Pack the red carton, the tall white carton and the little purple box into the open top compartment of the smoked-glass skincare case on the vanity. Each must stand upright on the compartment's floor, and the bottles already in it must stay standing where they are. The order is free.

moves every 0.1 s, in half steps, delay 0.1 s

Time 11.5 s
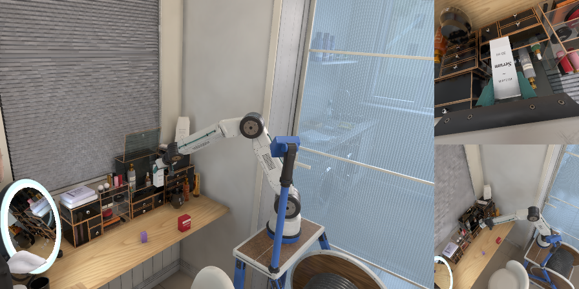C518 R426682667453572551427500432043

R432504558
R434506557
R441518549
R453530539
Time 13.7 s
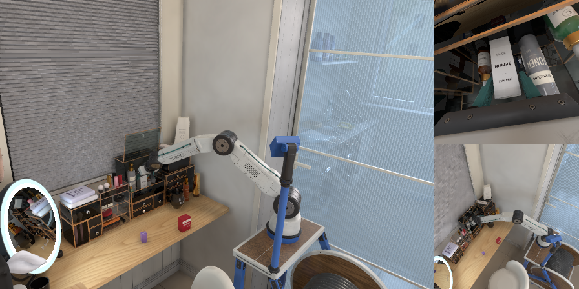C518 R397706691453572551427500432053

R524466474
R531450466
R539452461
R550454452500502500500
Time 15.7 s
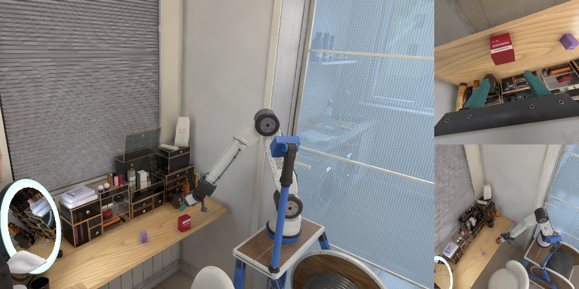C518 R473720627456580541430499428075

R494538508497500497500
R492520509
hold
R500500500
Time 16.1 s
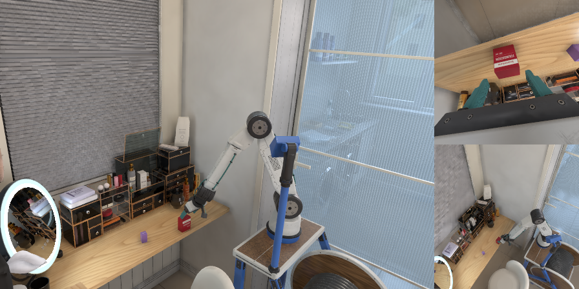C518 R474729628459582540430500429078

hold
R498502501500500500496
R492516507502502499500
R483530513502502499496
R478538517
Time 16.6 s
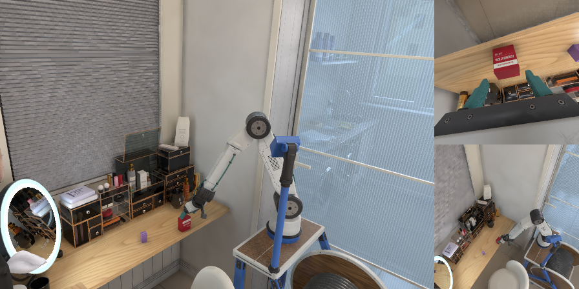C518 R473730628459582541429500429078

R479538519
R482536518500500500496
R486528515
R492516509500500500496
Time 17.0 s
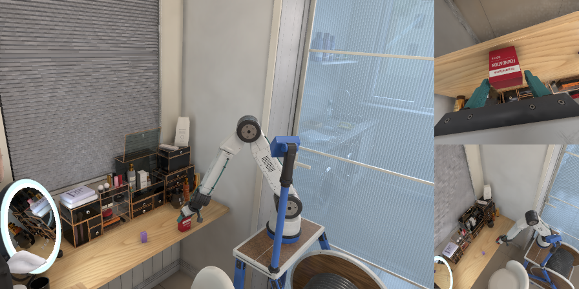C518 R468739632460582541429500430074

hold
R500500500500500500496
R500500500500500500496
hold
R500498500500500500496
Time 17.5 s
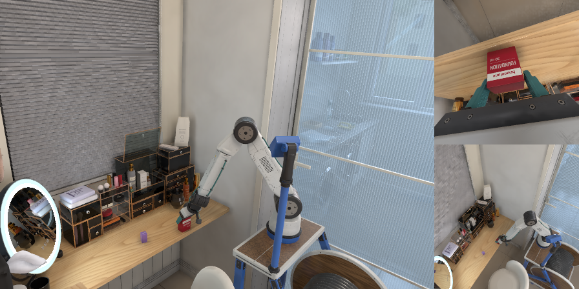C518 R467741633460582541429500430070

R500498500500500500496
R500500500500500500496
hold
R502500499500500500496
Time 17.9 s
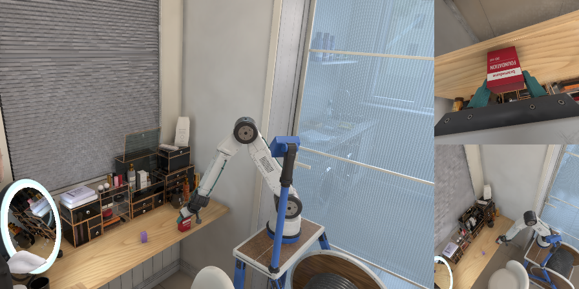C518 R467741633460582541429501430066

hold
R500500500500500500496
hold
R500500500500500500496
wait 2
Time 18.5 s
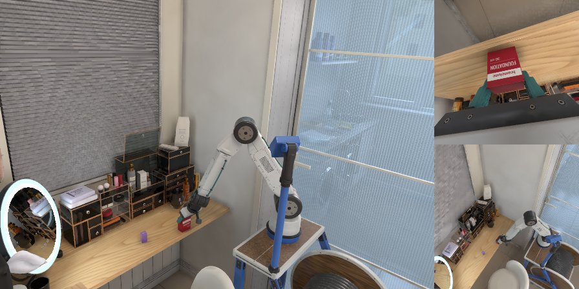C518 R467741633460582541429501430062

R500498500500500500496
hold
R500500500500500500496
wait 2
R500498500498500501505
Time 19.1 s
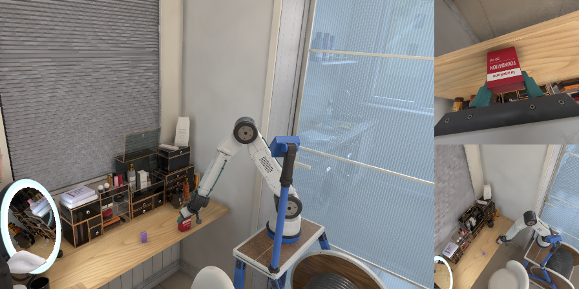C518 R467741633460582541429501430059

hold
R500500500500500500500
hold
hold
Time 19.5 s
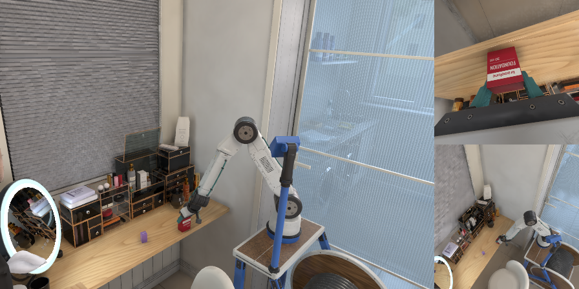C518 R467741633460582541429500430059

R500480500
R498456501501500502500
R486434508
R474418516503500503500
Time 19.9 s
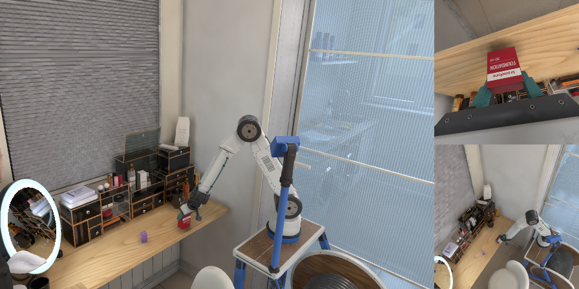C518 R467735633459582541429500429059

R461406522506500505500
R450404527506500505500
R437410535
R431418541502500501500
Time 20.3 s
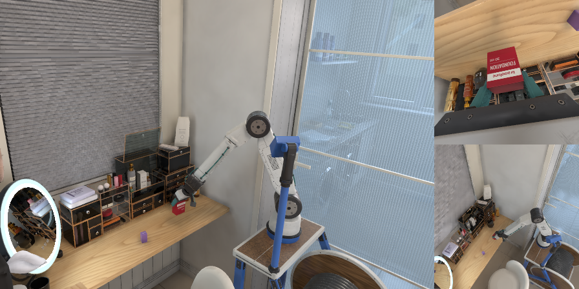C518 R457714639457579543429500430059

R423430544502500499500
R418438545
R416446548499498498500
R418452545499498496500
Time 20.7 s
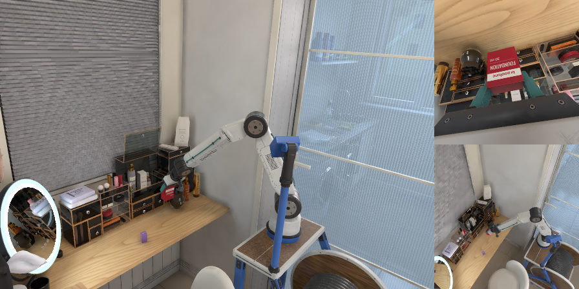C518 R440699649458579543429501430059

R427462541497498497500
R437470533496496499500
R456478526
R470484517498498501500
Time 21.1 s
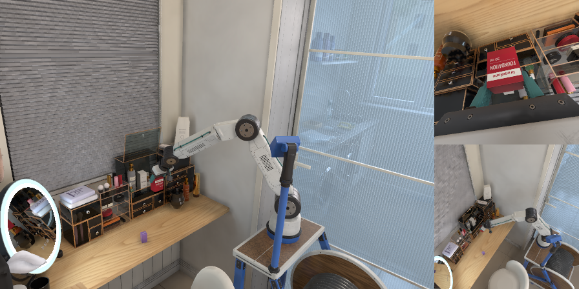C518 R424692657458582540430500428059

R485492506
R496498501
hold
hold
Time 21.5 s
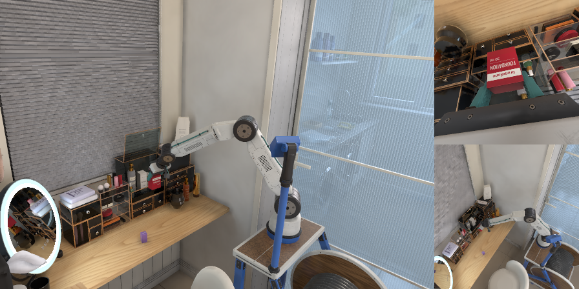C518 R421690659458582540431500428059

R485500513
R467502529
R452506543499500498500
R445506552
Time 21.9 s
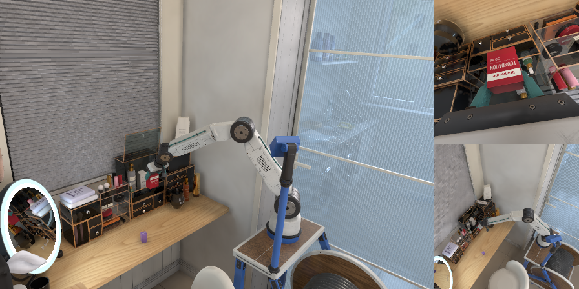C518 R417691663458582539431500428059

R439506556
R441506553
R450514544
R464526532
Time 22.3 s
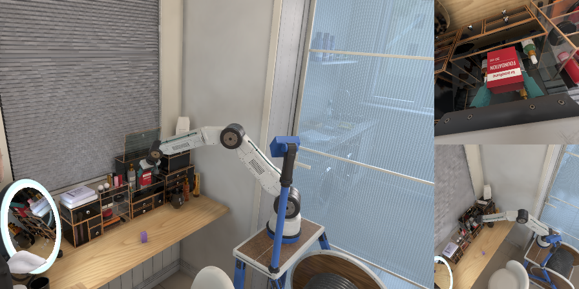C518 R404693674459582539431500428059

R480540516
R493552506
R501554502
R500554500
